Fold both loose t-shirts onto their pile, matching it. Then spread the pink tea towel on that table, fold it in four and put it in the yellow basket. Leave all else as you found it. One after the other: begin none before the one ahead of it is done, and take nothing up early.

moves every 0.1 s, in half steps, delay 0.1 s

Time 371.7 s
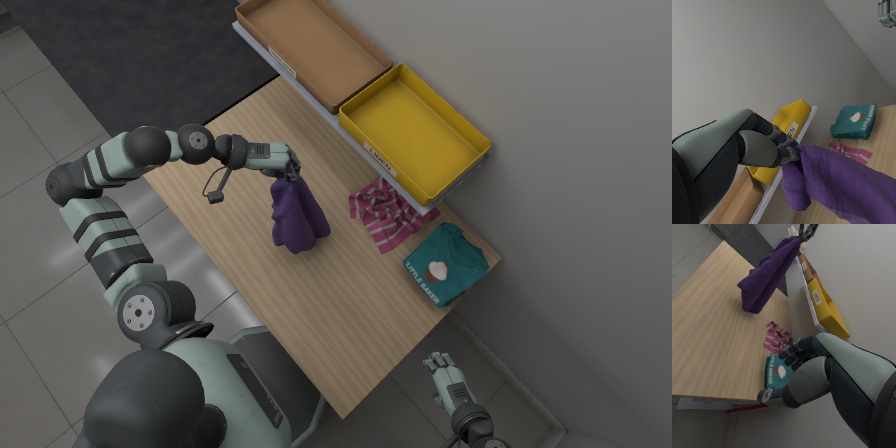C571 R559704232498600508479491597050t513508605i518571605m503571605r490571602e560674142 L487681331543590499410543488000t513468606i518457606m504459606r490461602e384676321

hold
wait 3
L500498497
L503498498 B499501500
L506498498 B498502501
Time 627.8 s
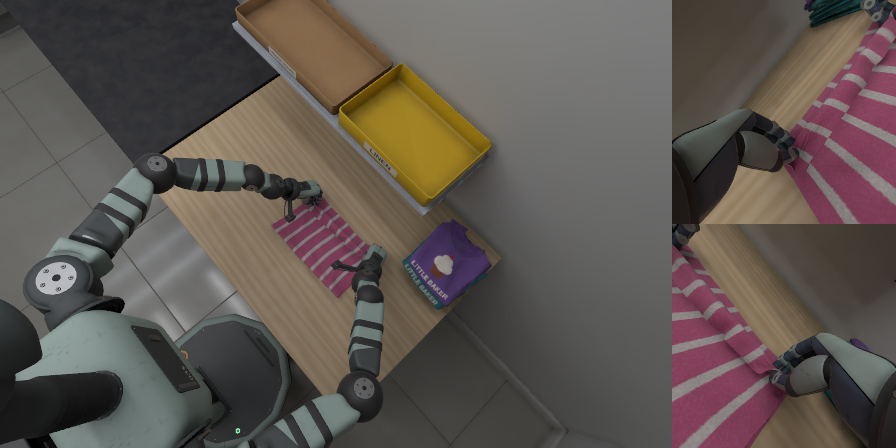C571 R540781314494599515557491582007t512530604i517549605m503550605r490549602e522703223 L498781359515599493414509450005t513469604i518452606m504451605r490452602e408701340

R509496505515500490500t500495500i500505500m500504500r500505500 L508498507509500485500t500506500i500495500m500495500r500495500
R511498507517500489500t500499500i501502500m500501500r500502500 L509498508508500484500t500501500i500498500m500499500r500498500
R517498512518500488500t500496500i501505500m500504500r500505500 L514496514511500481500t500503500i500496500m500496500r500496500e497526492
R522496515518500488500t500498500i500502500m500502500r500502500 L519496521512500480500t500501500i500498500m500499500r500498500
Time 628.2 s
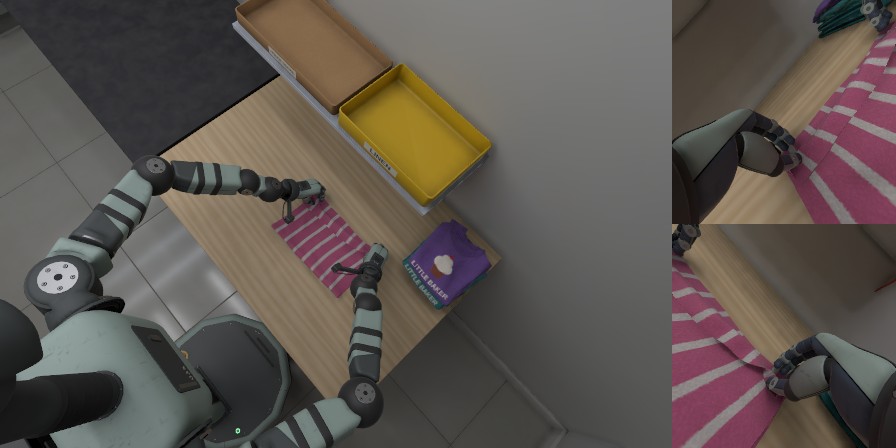C571 R545781317503596529555475579017t512525604i518554605m503554605r489554602e522706221 L501780362529596501417525451015t513474604i518447605m504447605r490447602e406705340

R525496519514500492500t500496500i500505500m500505500r500505500 L523498523509500485500t500504500i500495500m500496500r500496500
R525498521508500494500t500493500i500507500m500507500r500507500 L525498521504500492500t500507500i500493500m500494500r500493500
R525498521505500496500t500492500i500508500m500508500r500509500 L525498521503500495500t500510500i500491500m500491500r500491500
R523496520503500498500i500506500m500506500r500506500 L522498521502500496500i500493500m500493500r500493500
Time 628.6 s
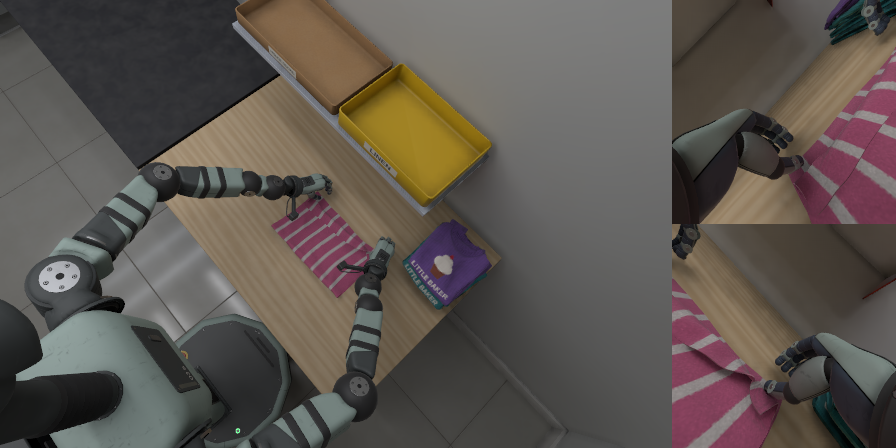C571 R550781321506594534554468578029t512519604i518561605m503561605r489561602e519708225 L506780367534594504418532452028t513481604i518440605m504441605r490440602e410708337

R520490515 L518490516
R513482510 L513482510
R508472507497500502500 L509472505498500504500
R505466503495500504500 L507464502497500505500
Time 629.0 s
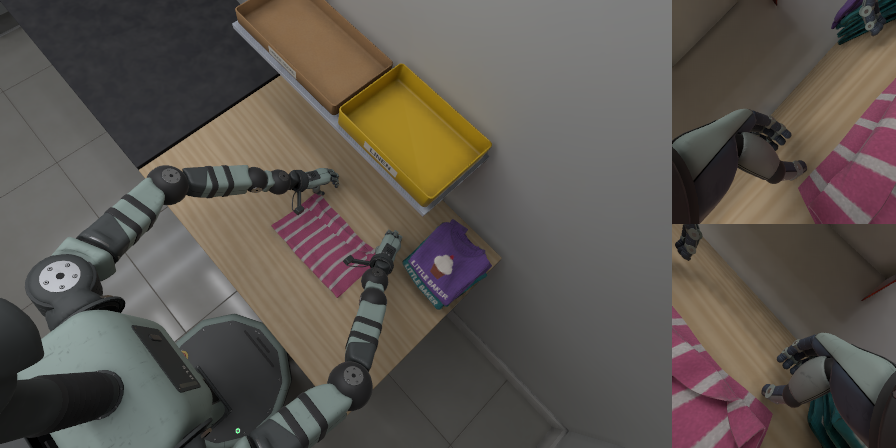C571 R553778325506594533554469578035t512516604i518564605m503564605r489564602e517707229 L510777370534594504418532452036t513485604i518436605m504437605r490436602e414706336

R500466497494500505500 L500466497496500508500
R495470494492500506500 L493470495496500508500
R488472489491500505500 L488470489495500509500
R482474484491500505500 L483472485495500509500
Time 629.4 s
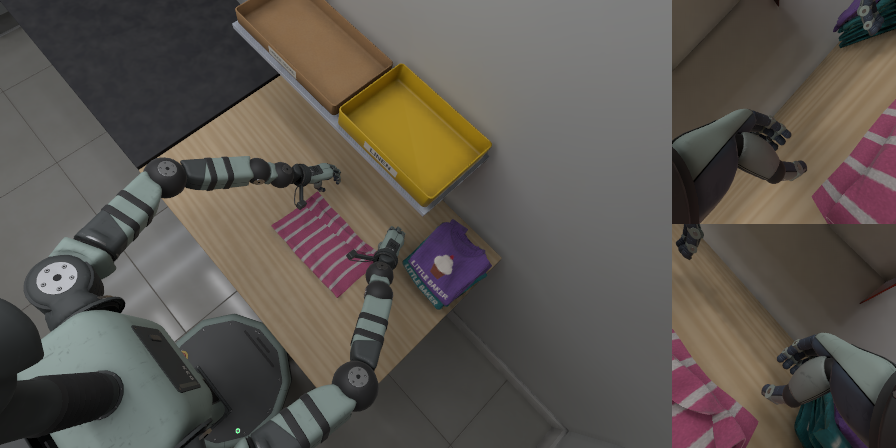C571 R552771324502596528555475580035t512516604i518564605m503564605r489564602e520701228 L509771369528596500416525451036t513485604i518436605m504437605r490436602e413700339

R482474481492500506500 L481474482495500509500
R479480481492500506500e508488488 L479480481496500508500
R482486481492500503500 L482484481498500507500e488496504
R485490484495500504500 L486488486498500504500e492498503
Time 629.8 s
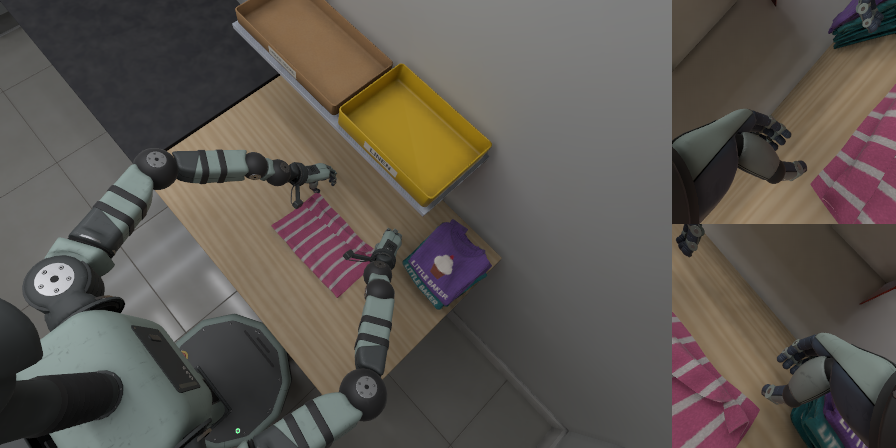C571 R548767320498598522556483581035t512516604i518564605m503564605r489564602e523697225 L505766365522597497415518450036t513485604i518436605m504437605r490436602e409697341

hold
R496496495 L498496497
hold
hold
R486500498500504500500i500499500m500499500 L493498488498498501500t500499500i500501500
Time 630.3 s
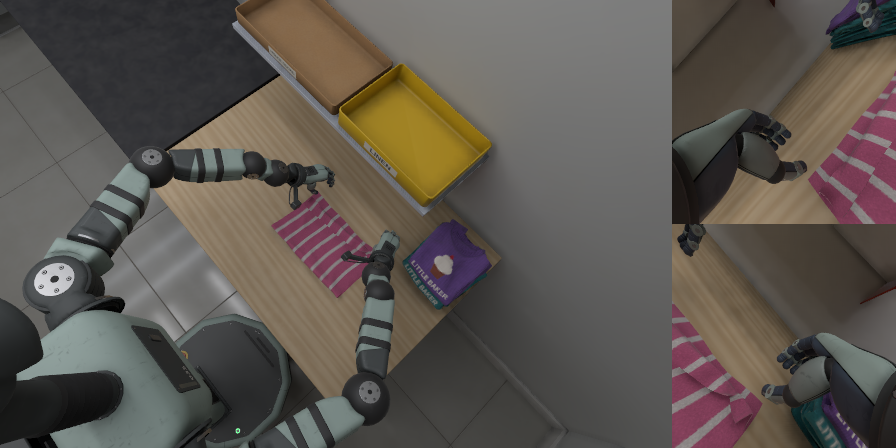C571 R548767319498598522557483581035t512516604i518564605m503564605r489564602e523696224 L504766365522598497415517450036t513485604i518436605m504437605r490436602e408696341

R472500500498506501500t500501500m500498500r500498500 L489500476498494504500t500498500i500502500m500501500r500501500
R457502501497510502500t501504500m500499500 L485502466498490504500t500495500i500503500
R450506501495514504500t501509499i500496500m500499500r500497500 L482506458497488505500t500499500i500501500r500502500
R447516501494516505500t500501500i500498500m500498500 L480514455495486507500t500498500i500502500m500501500r500502500
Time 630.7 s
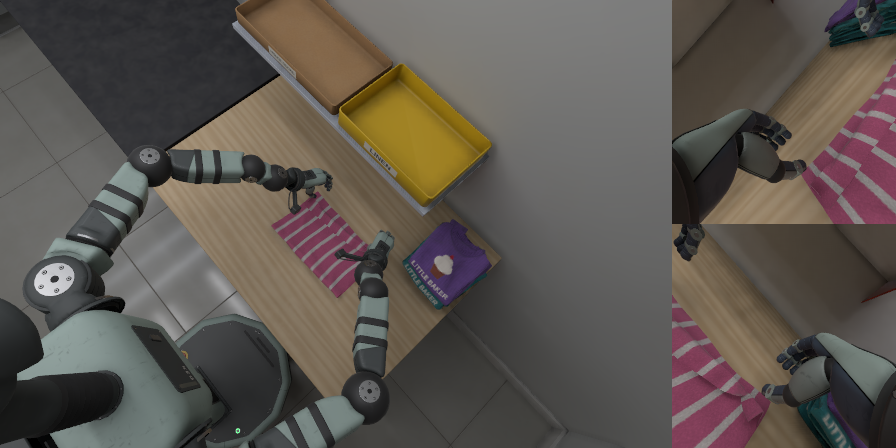C571 R541767320497598520562486577032t512518604i518563605m503562605r489562602e522697225 L502767360520598496418514445032t513482604i518439605m504437605r490437602e406696342

R449522500494518505500t500503500i500498500r500498500 L481522457496484508500t500493499i500505499m500503499r500503500
R452526500494518505500t500498500m500499500 L483526460496482508500t500498500i500502500m500503500
R459528500494518505500t500501500i500499500r500499500 L485528466495484507500t500496500i500503500m500502500e511522491
R470532498t500507498i500496499m500498499 L489532473t500502500i500499500
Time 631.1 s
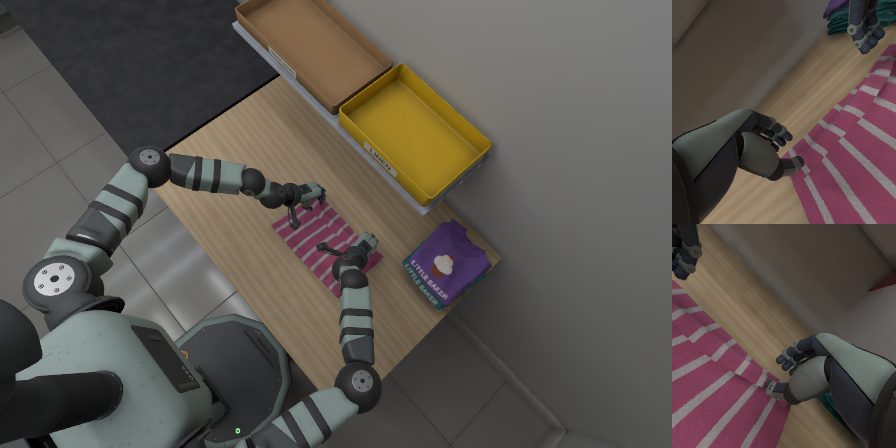C571 R530773320496599516572492569027t513520604i517560605m503561605r489560602e519700231 L498772351515599495425508435025t513479604i518442605m504440605r490440602e407698341

R475536497t500500501i500499500m500499500 L491536479498498501500t500502500i500499500
R483530495t500497500 L493530485
R489524496500500500500t500496501 L495522491
R495512497t500498500 L498512494
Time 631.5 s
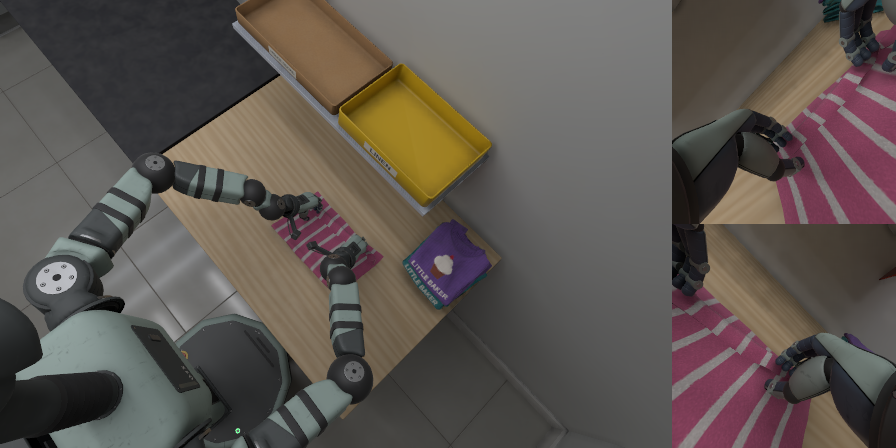C571 R526781320496599515574493567026t513520604i517559605m503560605r489560602e516704232 L496780347514599494426506433027t513480604i518441605m504440605r490440602e408702340

hold
R500498497
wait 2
L499498498
R499500498
R499502498 L499502498
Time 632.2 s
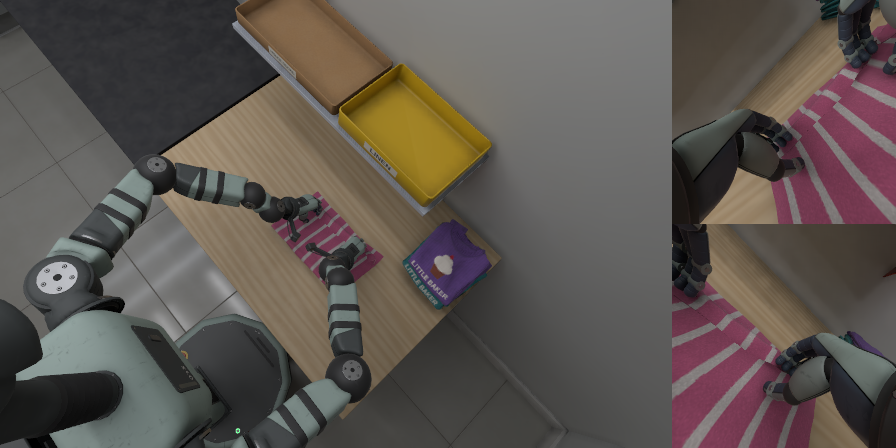C571 R526781320496599515574493567027t513520604i517559605m503560605r489560602e516704232 L496781347514599494426506433027t512480604i518441605m504440605r490440602e408702340

R499504498 L500504497
R499504498 L500504497
R499504498 L500502497
R498504497 L499502496
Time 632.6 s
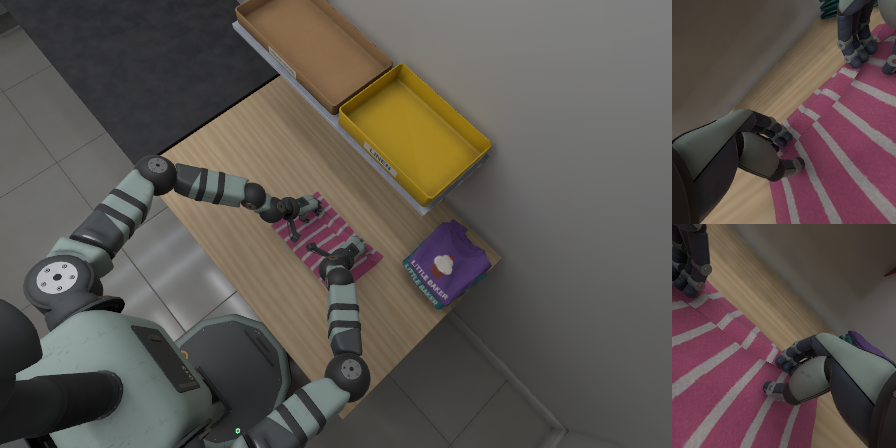C571 R526782320496599515574493567027t513520604i517559605m503560605r489560602e515705233 L496782347514599494426506433027t512480604i518441605m504440605r490440602e408703339

R498504497 L499504496
R499504498 L500504497
R499504498
R499506498 L499502498
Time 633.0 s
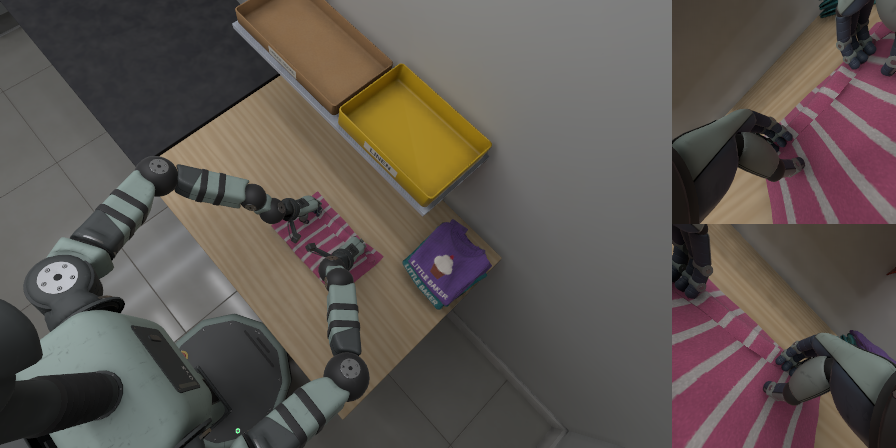C571 R526783320496599515574493567027t512520604i517559605m503560605r489560602e515705233 L497783347514599494426506433027t512480604i518441605m504440605r490440602e409703339

L499504498
Rm500499500 L502506499
hold
hold
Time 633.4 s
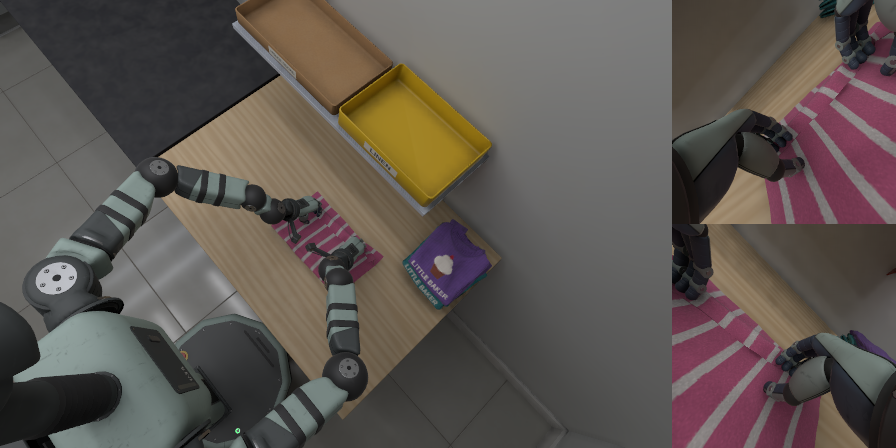C571 R525783320496599515574493567027t512520604i517559605m503559605r489560602e515705233 L497783347514599494426506433027t512481604i518441605m504441605r490440602e409703339

hold
Rt501499501
Lt501500501
Lm499500501
hold
R499506498498500501500
R499506498497500502500 L499506498500500503500
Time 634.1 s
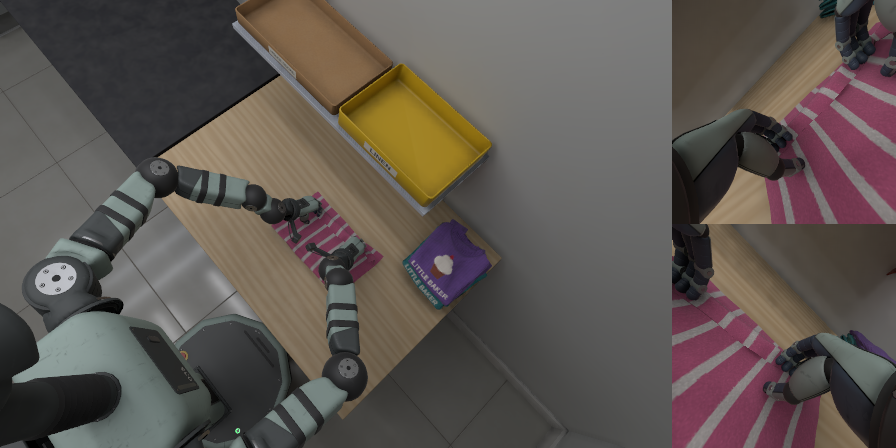C571 R526783320495599514574494567027t512520605i517559605m503559605r489560602e515705234 L497783347514599494426506433027t512481605i518441605m503441605r490440602e409703339

R499506498497500502500t501496500i500503500m500504500r500503500 Lt501503500i500497500m500496500r500497500
R503504500t501495500m500504501 L501504502t501504500m500495500
R504504502i500503500m500505501 L502504503t501503500r500498500
R502504503t501493500i500504500m500507501r500504500 L502504503t501506500i500496500m500493501r500496500
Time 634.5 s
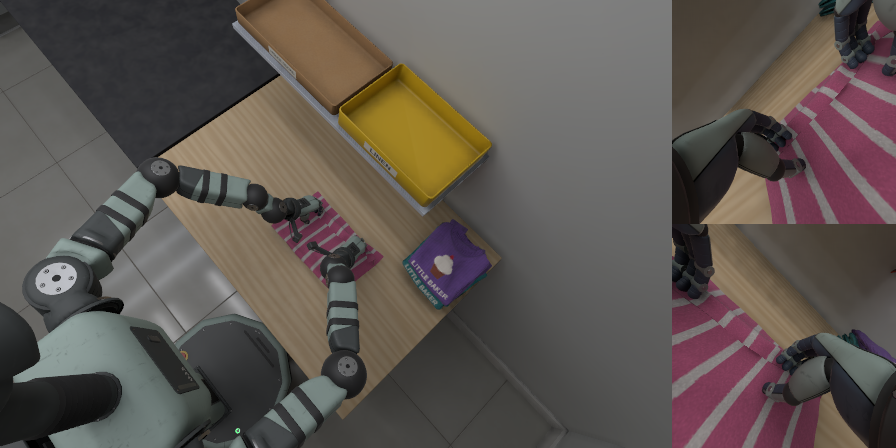C571 R526783321494599513574495567032t513517605i518562605m503561605r489562602e514705235 L497783347513599494426505433033t513483605i518438605m503438605r490438602e410703339

R502504503i500503500r500503500 L504504502498500501500t501504500i500498500m501495501r500498500
R504504502t501492500i500505500m500510500r500505500 L504504502t500507499i500495500m501492500r500495500
R504506502t501495500i500502500m500507500r500502500 L504504502t500504499i500498500m501494500r500498500
R504506502t501492500i500505500m500509500r500505500 L505502503t500507499i500495500m500491500r500495500
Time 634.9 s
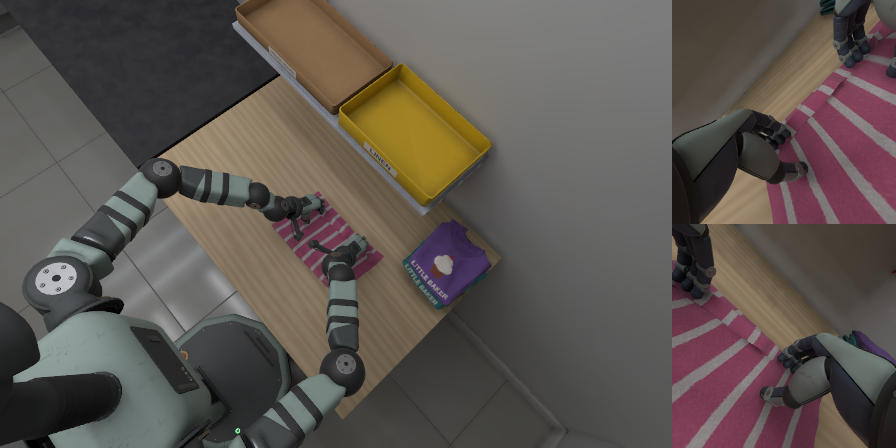C571 R527783322494599513574495567043t513511604i518566605m504567605r489567602e513705236 L498783348513599493426505433042t513488604i518434605m504433605r490434602e411703338

R504504502t501494500i500503500r500503500 L504502505t500505500i500498500m500494501r500497500
R504506502t501491500i500506500m500510501r500505500 L505504503t501508500i500495500m500491500r500494500
R504506502t501493500i500504500m500507501r500503500 L505504503t500506501i500497500m499494501
R504506502498500501500t501491499i500507500m500509500r500506500 L504504502t500508500i500494500m499490500r500494500
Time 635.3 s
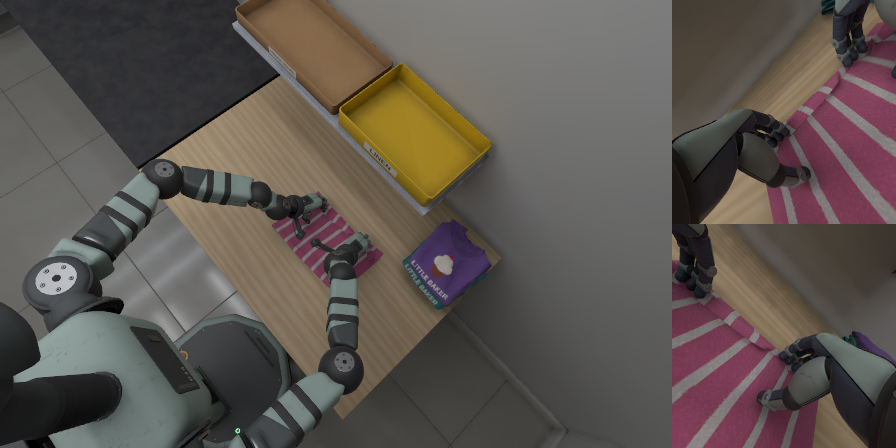C571 R529783323494599513574495567056t513504604i517572605m504575605r489572602e513705237 L500783350513599493426505433055t513495604i518429605m504426605r490428602e412703338

R504506502t501493499r500504500 L504504502t500505500i500497500m499494500r500498500
R504504502t500491499i500505500m499509500r500506500 L502504503t501508500i500495500m500492500r500496500
R501504502 L502504503
R501504502t500491499i500505500m500503500r500506500 L502504503t501509500i500494500m500492500r500494500
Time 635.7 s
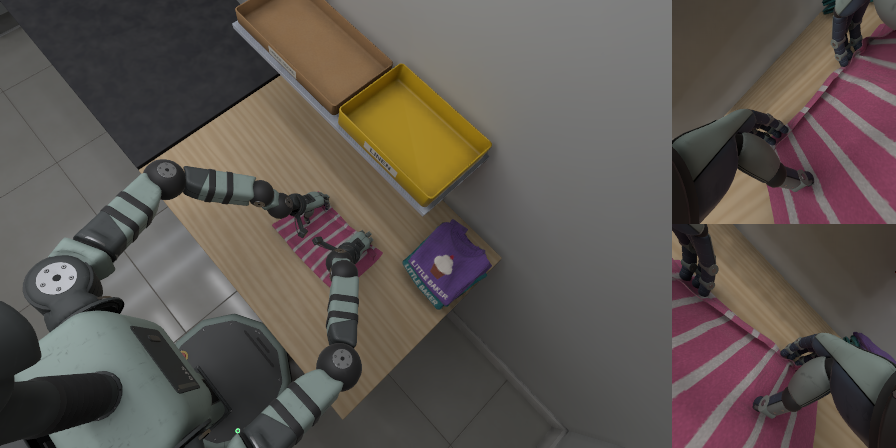C571 R530783324494599513574496567072t513496603i517578605m503584605r489578602e511705238 L501783351512599493426504433069t513502604i518424605m503418605r490423602e414703337

R503504500t500494500m500499500 L503504500498500501500t500506499m500499500
R503504500t500492499i500506500m500501500r500506500 L503504500t499507499i500494500m500499500r500494500
R503504500t500496500i500503500m500501500r500503500 L503504500t499506498i500494500m500499500r500494500
R503504500t500495498i500505499m500504500r500505500 L503502500t499508497i500495500m500495500r500493500
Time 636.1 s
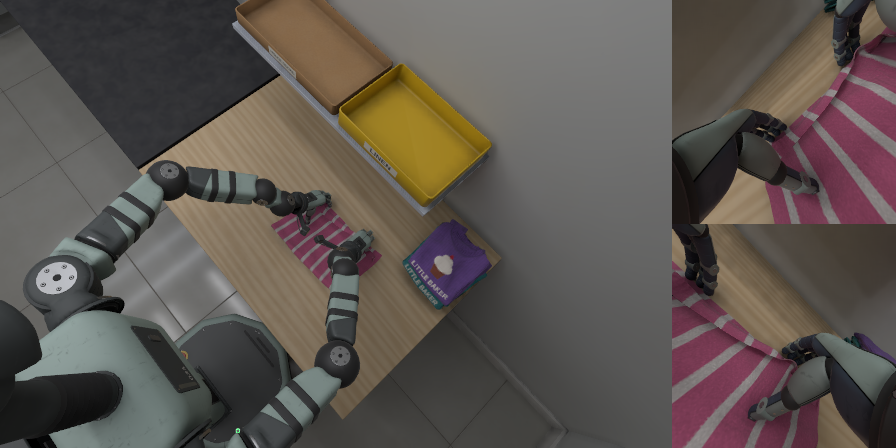C571 R531784325494599513574496567081t513489603i518584605m503584605r489584602e510705239 L502783352512599492426503433081t513509603i518416605m503415605r489417603e415703337

R503504500t499495498i500505499m500506500r500506500 L501504502t499507497i500495499m500495500r500493500
R500504497500500500500t499497498m500506500 Lm500496500
R499504496t499499499m500505500 Lt500500501m500497500
Rt499501500 Lt500496502m500497500
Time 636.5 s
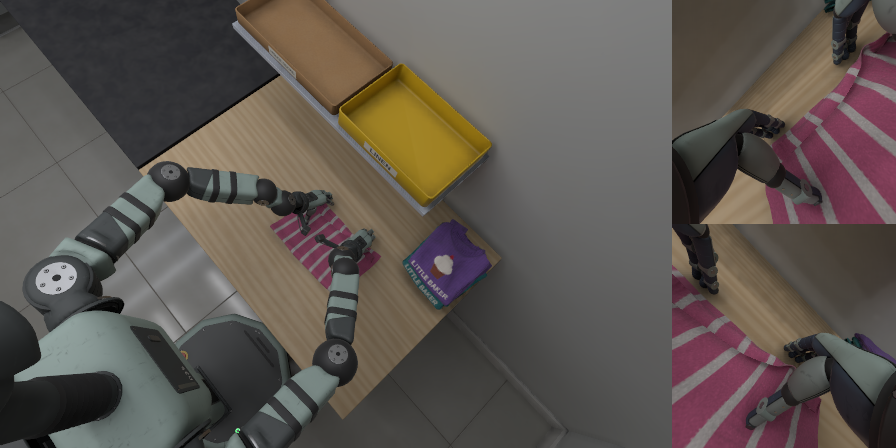C571 R531784326494599513574496567081t513485601i518589604m503590605r489590602e510705240 L502783352512599492426504433081t513515601i518412604m503411605r489409603e416703336

Rt500502501m500503500 Lt500495502
Rt500503501m500502500 Lt500495502m500498500
Rt500504502
Rm501500500 Lt500495502
R499496498t499506502i500499500m500498500r500499500 L499496498m500501500r500501500
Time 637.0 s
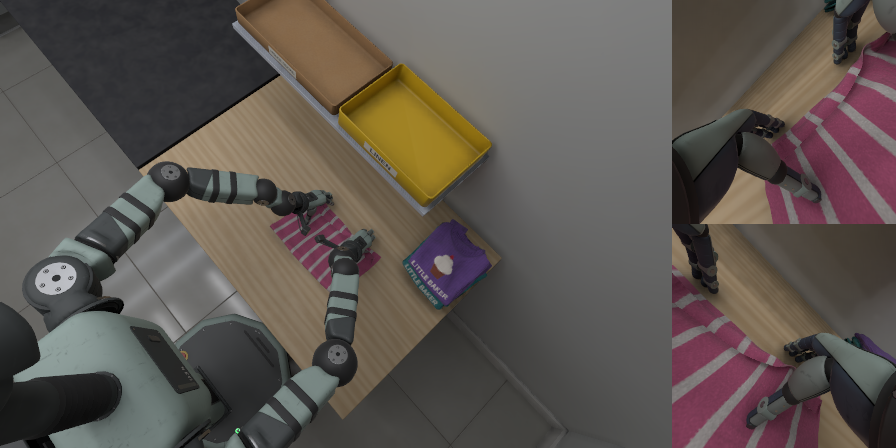C571 R531784325494599513574496567081t513486602i518589604m504592605r489590602e510705240 L502783352512599492426503433081t513512603i518411604m504409605r489409603e416703336

R499486498t499507502 L499484498m500502500
R500474497500498500500t500506502i500498501m500495500r500497500 L502472499t500496501i500502500m500504500r500503500
R499464496500494500500t500502501m500496500 L500464497502504499500t500494501i499503501m500502500r500506499
R501462492502488499500t500505501i500494501r500498500 L501464492502514499500t500497500m500501500r500500499
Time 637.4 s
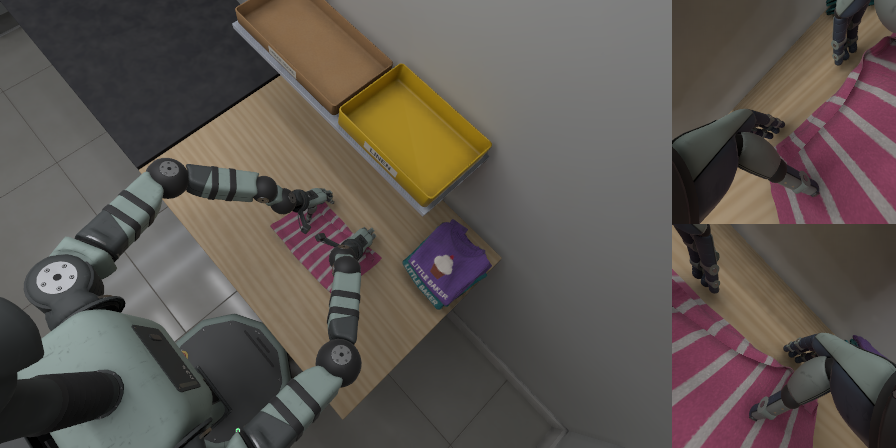C571 R531780326493599512573497568081t512492604i518588605m504587605r489587602e512702239 L503779352512599492425504434081t513507604i518413605m504412605r489414603e414700338

R500468484502480499500m500495500r500496500 L501472489500526500500t500497500i500504500m500504500r500501500
R504474476500474500500t500505500i500495500m500495500r500495500 L506478485500532500500t499495500i500504500m500505500r500504500
R508478471501472502500t500504500i500496500m500495500r500495500 L509480480500534500500i500504500m500506500
R509480467501472502500t500504500i500496500m500495500r500495500 L513482474502534499500t500494500i500505500m500507500r500507500
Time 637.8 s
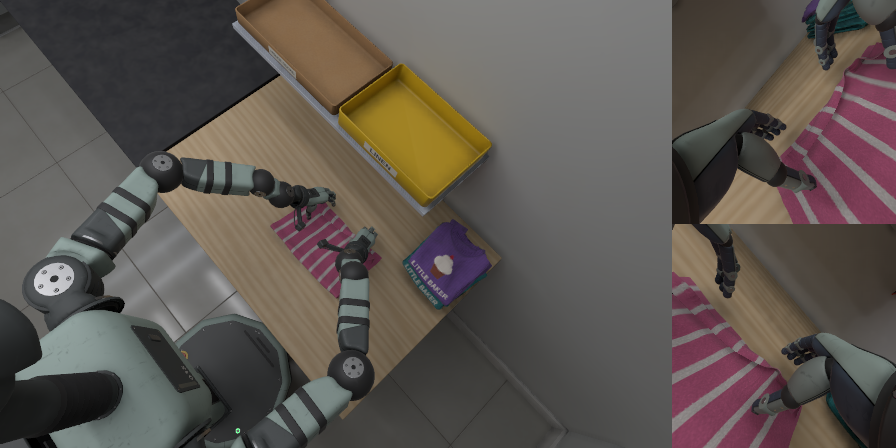C571 R532774322491599512560496580070t513498605i517580605m504582605r489582602e519697232 L504774349510599490412504452071t513501604i517418605m504417605r490417602e414696339

R510484461500470500500t500504500i500496500m500495500r500495500 L513486472502534499500t500495500i500505500r500505500
R509486460502470499500t500507500i500496500m500493500r500493500 L515490470500534500500t500495500i500507500m500507500r500507500
R510488461503472500500t500504500i500496500r500495500 L516494472499534498500t500494500
R513492464500472500500t500506500i500494500m500493500r500494500e514498469 L517498474499534498500t500495500i500506500m500507500r500507500e526506487
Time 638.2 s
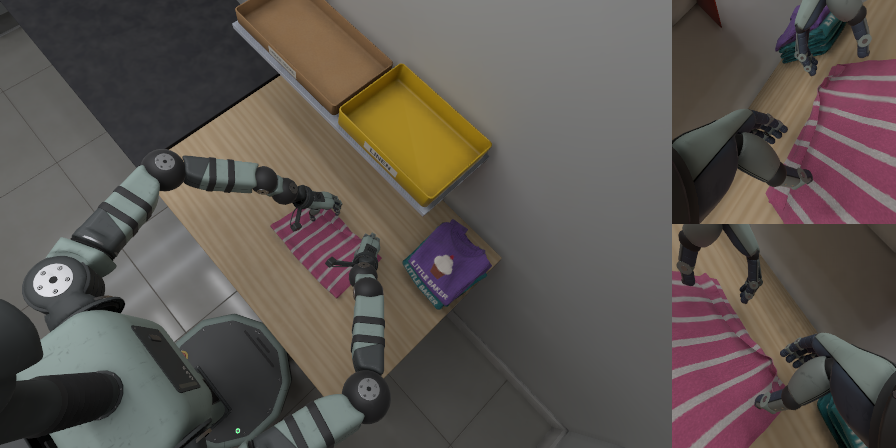C571 R534771314489599511541495591058t513504605i517575605m504575605r489575602e524694223 L507772343508599488403505476057t513495604i517426605m504425605r490425602e416694339

R514494466500472500500i500496500r500495500 L519498475500534500500t500495500e530508484
R514496466500474500500t500506500i500494500m500493500r500493500 L519500475500534500500t500496500i500507500m500507500r500507500
R515494465500474500500t500508500 L522500473500534500500t500496500i500505500
R515494465500474500500t500510500i500493500m500495500r500495500 L522498473500532500500t500496500i500505500m500505500r500505500
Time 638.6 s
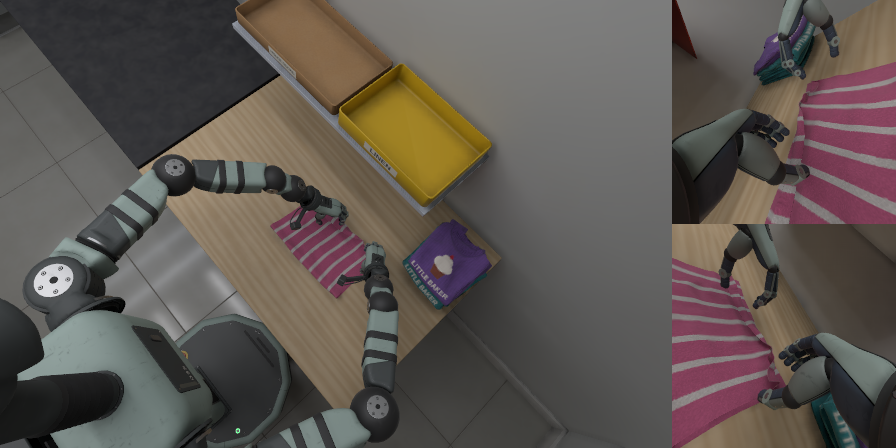C571 R538770306487599508519495598042t513512605i517568605m504567605r489567602e527692216 L513772337504599486400505505043t513489604i517433605m504433605r490433602e423695335

R517496466500476500500t500504500m500495500r500495500 L520496474500528500500t500496500i500505500m500505500r500505500
R512498473498480501500t500503500i500495500m500495500r500495500 L515498480500524500500t500496500i500505500m500505500r500505500
R509498480498486501500t500504500i500495500m500495500r500495500 L510500484500518500500t500496500i500505500m500505500r500505500
R506498488500492500500i500495500m500496500r500496500 L504500489500512500500t500496500i500504500m500504500r500504500
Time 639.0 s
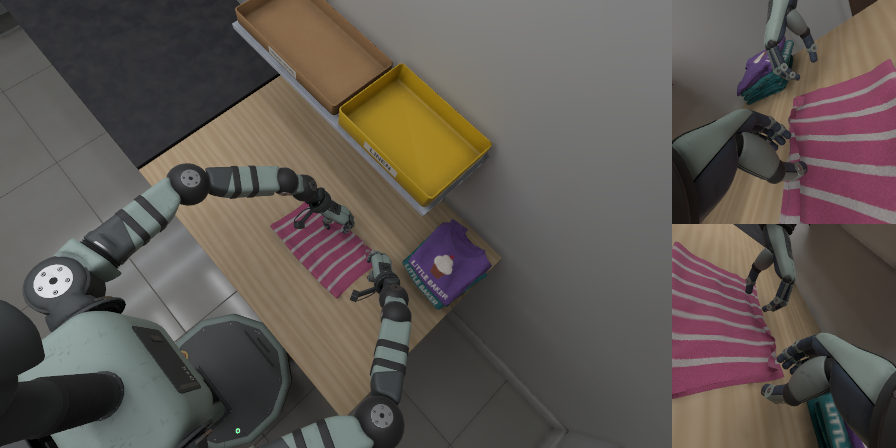C571 R541769300486599506506495600030t513518605i517561606m504561605r489561602e528691214 L516772334501599486402504521033t513484604i517439605m504439605r490439602e430695330

Rt500507499i500495499m500498500 Lt500496500
R498498497t500501500i500498500 Lt500498500i500502500m500501500
Rm499499500 Lt501491498i500506498m500503499
Lt500498500i500501500m500501500
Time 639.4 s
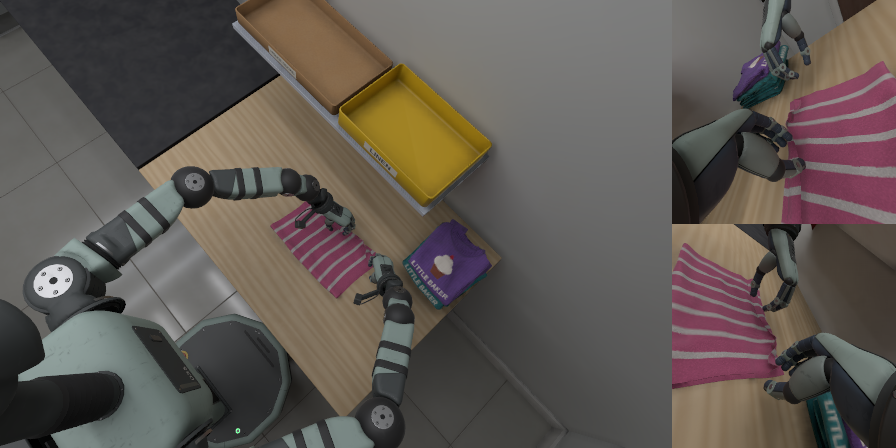C571 R541769300486599506505495600026t513521605i517558605m504559605r489559602e528691214 L516772334501599486403504522026t513480604i517443605m504441605r490441602e431695329

Lt500496500i500502500m500501500
R497498500 Lt499502501i500497501m500499501
R496498501
Lt500502500
hold
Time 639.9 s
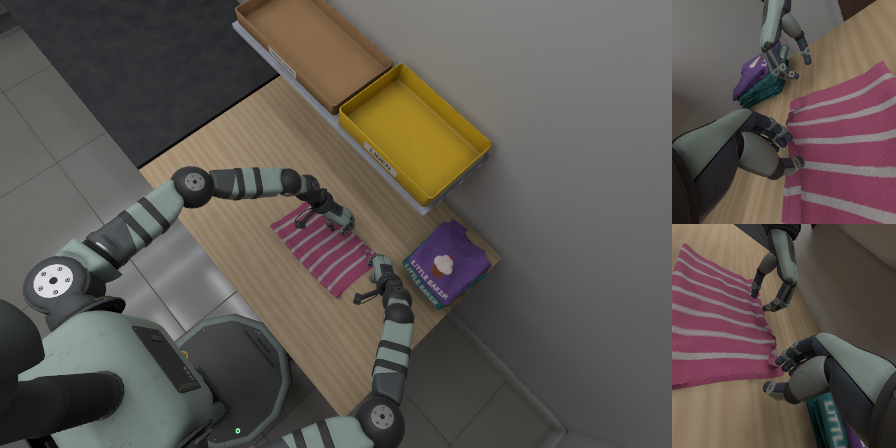C571 R541769300486599506505495600026t512520605i517558606m503559605r489559602e528691214 L516772334501599486403504522026t513479604i517441605m504441606r490441602e431695329

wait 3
Re498508504 Le503508498
R499496498e500512503 Le501510502
R499496498e501512502 L496496498e500512503
Re501512502 Le500512503
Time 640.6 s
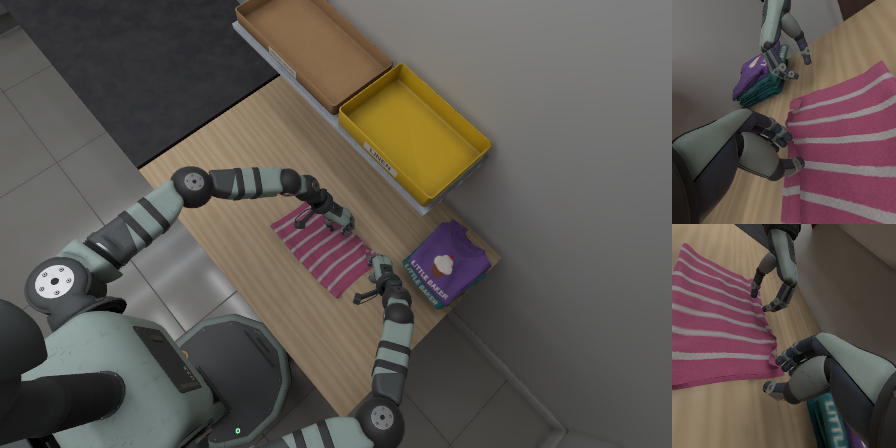C571 R541769300486599506505495600026t512520605i517558606m503559605r489559602e529692213 L516772334501599486403504522026t513480604i517441605m504441606r490441602e430696331

Re503514500 Le500512503
Re502516499 L499496498e501514504
Re502518499 Le498516504
Re502520499 Le498518504
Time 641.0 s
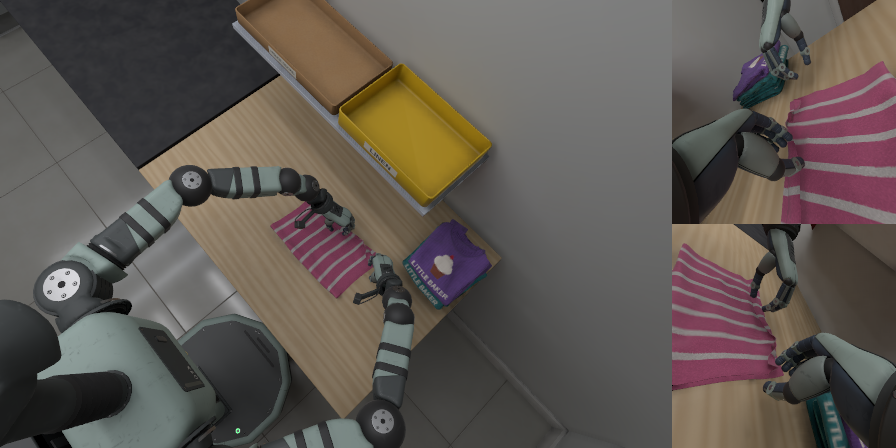C571 R541769300486599506505495600026t512520605i517558606m503559605r489559602e529695211 L516772333501599486403504522026t513480604i517441605m504441606r490441602e429699332

R497496500500498500500e502520499 Le498518504
Re500520500 Le500520503
Re500520500 Le498520501
Re500522500 Le500520500
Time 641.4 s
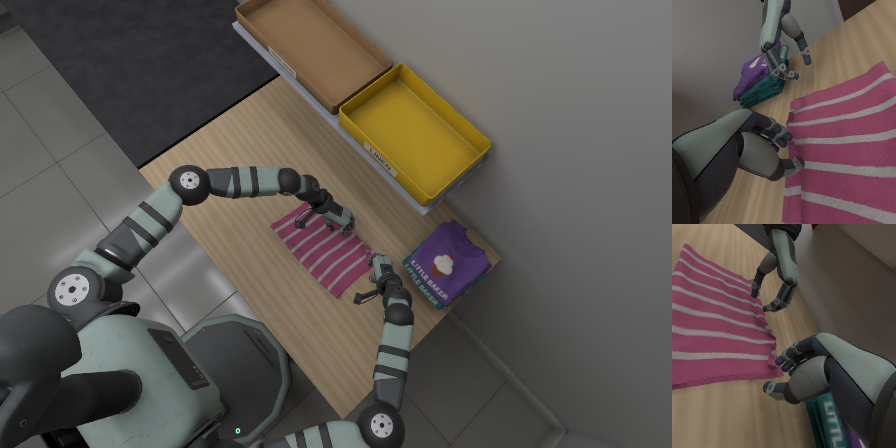C571 R541769300486599506505495600026t512520605i517558606m503559605r489559602e530699210 L516772333501599486403504522026t513480604i517441605m504441606r490441602e427703334

R499498498e500522500 Le500520500
Re498520501 Le502520499
Re498520501 Le502520499
Re498518501 L497498500e503518498
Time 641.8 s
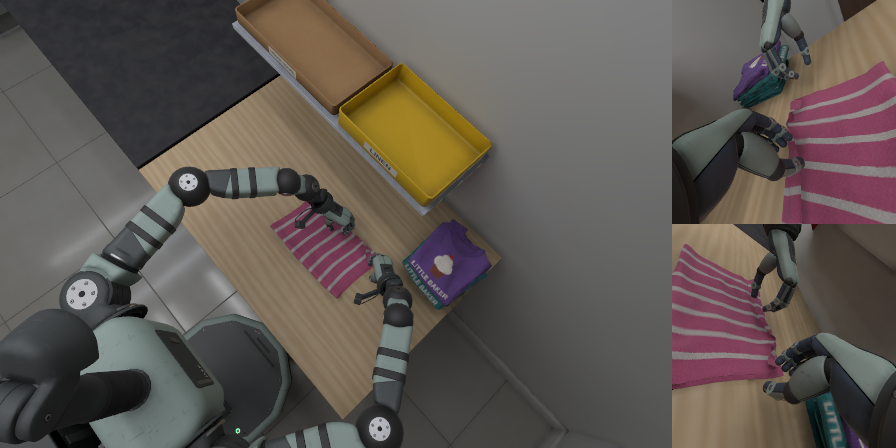C571 R541769300486599506505495600026t512520605i517558606m503559605r489559602e530703209 L516772333501599486403504522026t513480604i517441605m504441606r490441602e426707335

Re498518504 Le503516498
R499500498e498516504 Le503514498
Re498514504 Le503512495
Re498512504 L499500498e505512496
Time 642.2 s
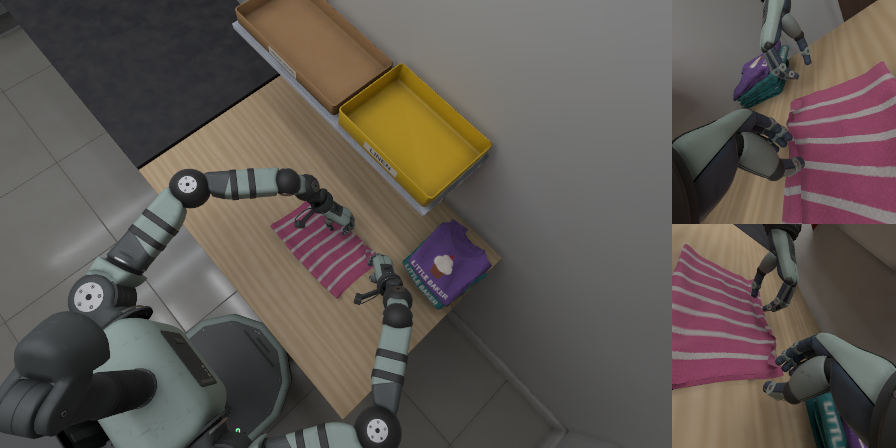C571 R541769300486599506505495600026t512520605i517558606m503559605r489559602e530707208 L516772333501599485403505522026t513480604i517441605m504441606r490441602e426709335

Le506508495
hold
hold
hold
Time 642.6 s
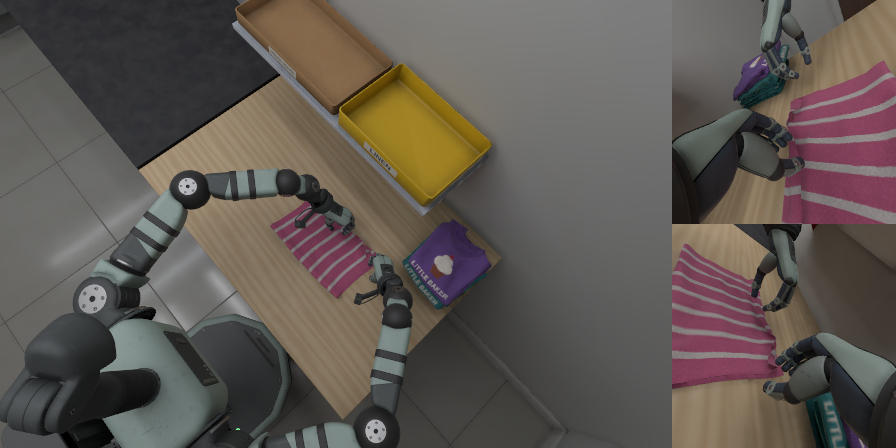C571 R541769300486599506505495600026t512520605i517558606m503559605r489559602e530707208 L516772333501599485402504522026t513480604i517441605m504441606r490441602e426710334

hold
R493500488 L502500493500498500500i500501500m500501500r500501500
R491498476t500501500r500499500 L509500485500496500500t500499500i500502500m500502500r500502500
R489494463 L516502475500494497500t500497500
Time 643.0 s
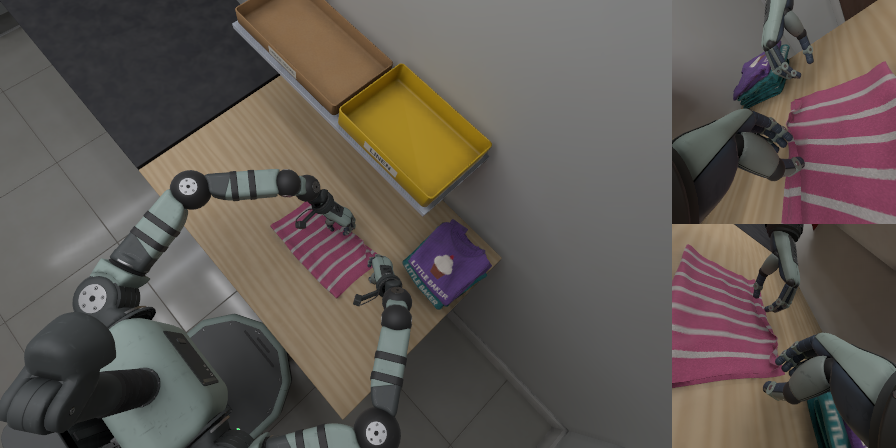C571 R540769298486599506505495600026t512520605i517558606m503559605r489559602e530707206 L517772332501599485402504520025t513480604i517442605m504442606r490442602e426710334

R488494456 L522502467500490497500t501491499i500505499m500503499r500503500
R487494452500502500500 L525506464500488500500t500498500i500502500m500502500
R486494450m500499500 L527508463500488500500t500497499i500503499m500502499r500503500
R485496456 L529512462500488497500t500490497i500507498m500504499
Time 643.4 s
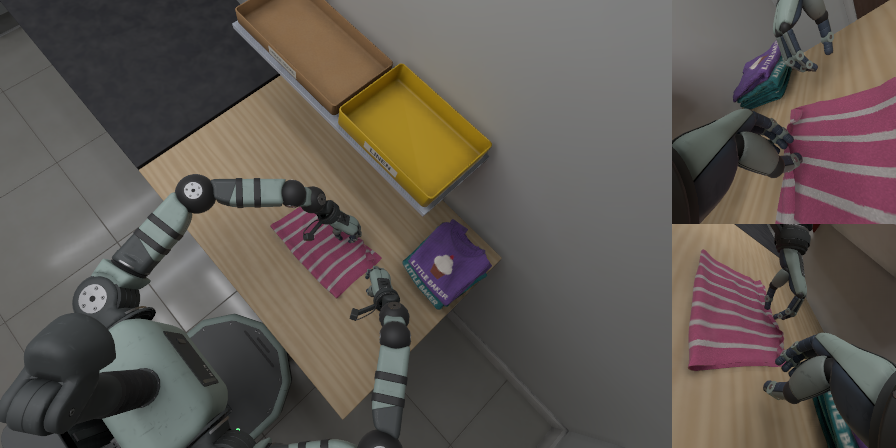C571 R538768287486599506506495600025t513521605i517558606m503558605r490558602e531707195 L524774324504599486401505511016t513474604i517447605m504445605r490445602e430711331

R489496463 L526512462500488497500t499500500i500501500m500502500
R489498470 L523514461t500497499i500502500m500501500r500501500e525522483
R489498473 L520518464t500506502i500497501m500500501
R491500479 L518522468t500500501i501500500m500501500
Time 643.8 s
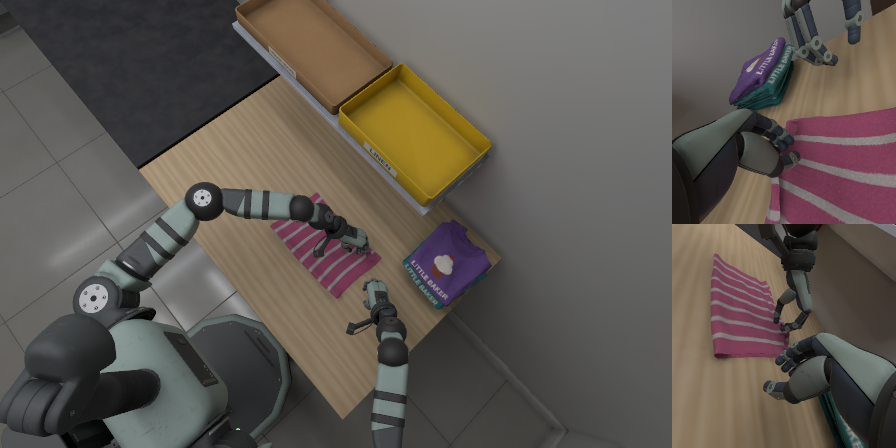C571 R536768281486599506506495600025t513521605i517558606m503558605r490558602e531707188 L530777316505599486400506507012t513472604i517448605m504447605r490446602e435715328

R493498485 L515522470t501492498i500504499m500503499
R494498489 L509518475t500502501i500499501m499500500
R495498494 L505512483
L501506492i500497501m500498501
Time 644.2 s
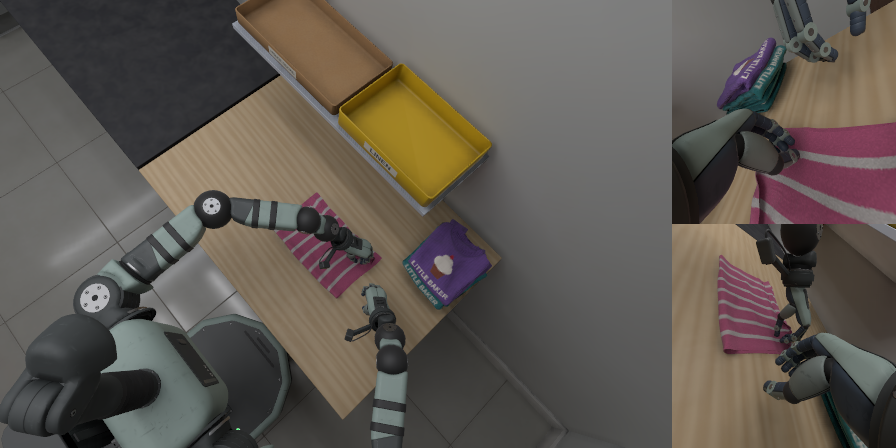C571 R535768279486599506506495600025t513521605i517558606m503558605r490558602e531707185 L532781312505599486400506507012t513472604i518448605m503448605r490446602e438717325

hold
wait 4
L497498502
hold
hold
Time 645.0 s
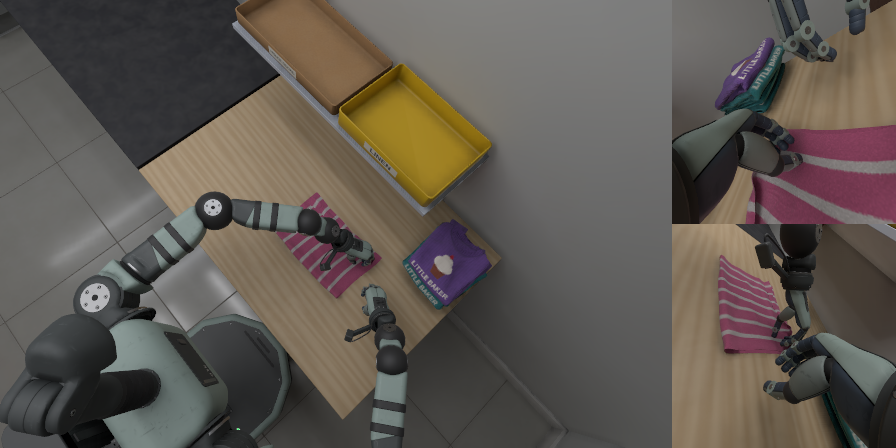C571 R535768279486599506506495600025t513521605i517558606m503558605r490558602e531707185 L533781312505599486400506507015t513475605i518447605m504447605r490446602e439717325

hold
L501498504
L509500511
R497498500 L515502516499498498500
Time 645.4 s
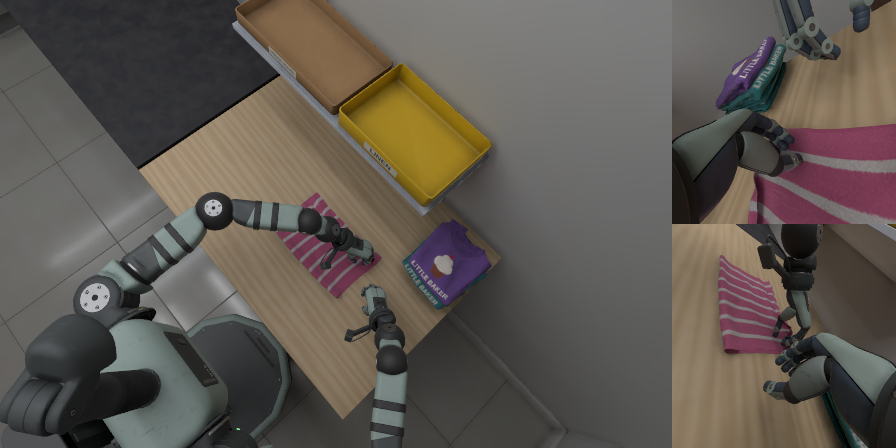C571 R535768279486599506506495600025t513521605i517558606m503558605r490558602e531707185 L534781313505599486400506507015t513475605i518447605m504447605r490446602e440717324

L521502519
R497496500499500498500 L524502527
L526500533500500500500
L515498534
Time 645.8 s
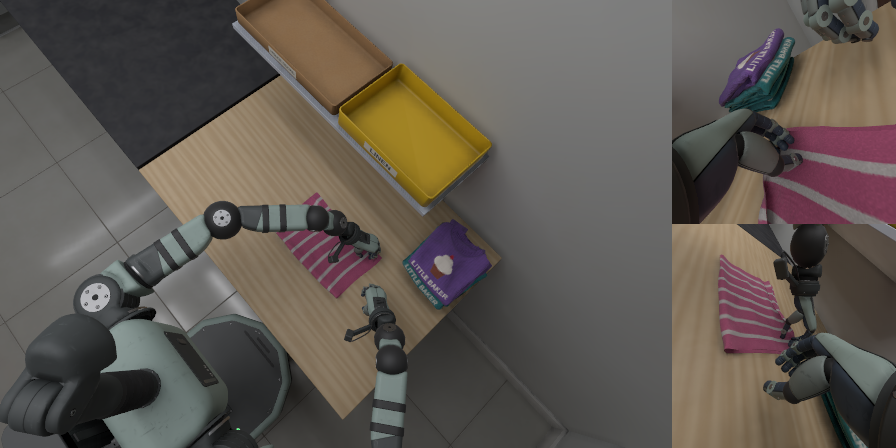C571 R535767278486599505506496600025t513521605i517558606m503558605r490558602e530706185 L539782319505599485400506506015t513475605i518447605m504447605r490446602e446719317

R497500500 L501498533
L485498535
L472498535
L466498535
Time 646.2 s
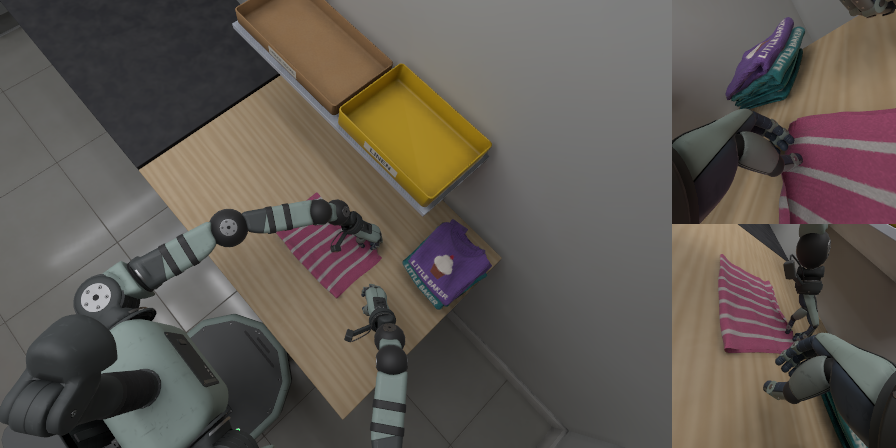C571 R535768278486599505505496600025t513521605i517558606m503558605r490558602e531706185 L538782326506599486400507507015t513475605i518447605m504447605r490446602e445720317

L465498533
L465498530
R497498502 L466498527
R495500507 L466498527
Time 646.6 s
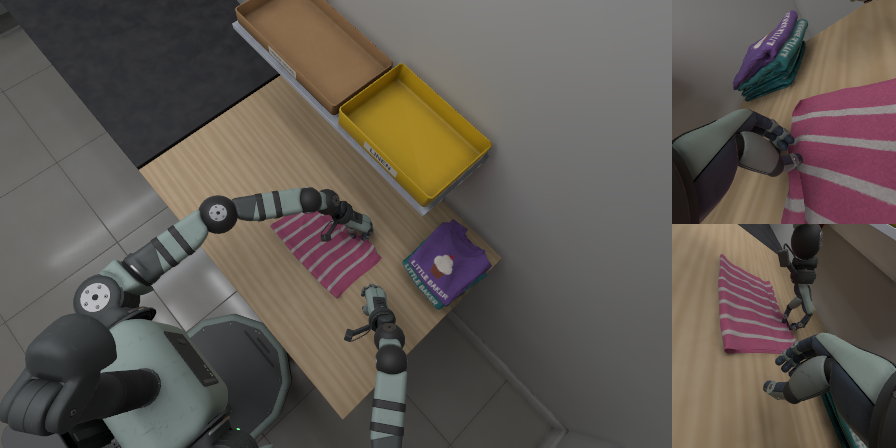C571 R535768279486599505505496600025t513521605i517558606m503558605r490558602e531706185 L531782333506599486400507506015t513475605i518447605m504447605r490446602e439718324

R493502511 L464498529
R494502515 L464498529
R494502518 L464498529e478506520
R490504523 L465500530
